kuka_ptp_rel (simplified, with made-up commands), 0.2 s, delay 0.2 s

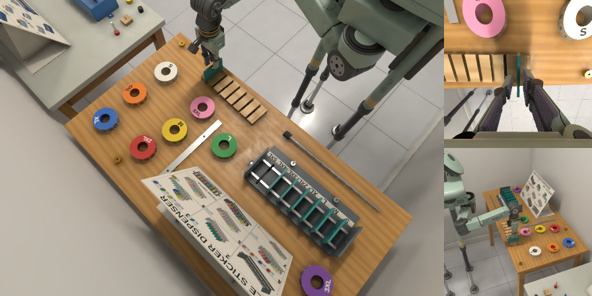R joints 109 103 -74 108 -72 100 4, 496 -362 104, 1 0 -100, -4 -100 0, 20. Torso joints 581. Base. Camera 896 109 904, -22 -26 -94, -70 72 -3

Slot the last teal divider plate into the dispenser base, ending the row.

PTP_REL {A1 0.23, A2 -0.67, A3 -0.82, A4 0.66, A5 -0.87, A6 -0.76, A7 0.03}
